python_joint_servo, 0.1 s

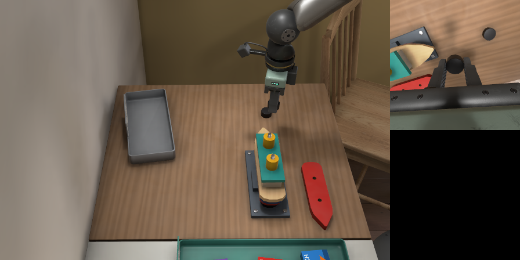R joints 42 38 42 97 -30 56 -156, 564 -116 123, 0 0 -100, -24 -97 0, 29. Torso joints 467. Base. Camera 743 828 929, 2 -72 -69, -100 -1 -2
arm.servo_j([0.735, 0.668, 0.726, 1.693, -0.517, 0.983, -2.720])
arm.gripper.move(0.029)
torso.move(0.467)
base.move(0.000, 0.000, 0.000)

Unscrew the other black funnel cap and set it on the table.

arm.servo_j([0.774, 0.695, 0.658, 1.696, -0.510, 0.928, -2.632])
arm.gripper.move(0.000)
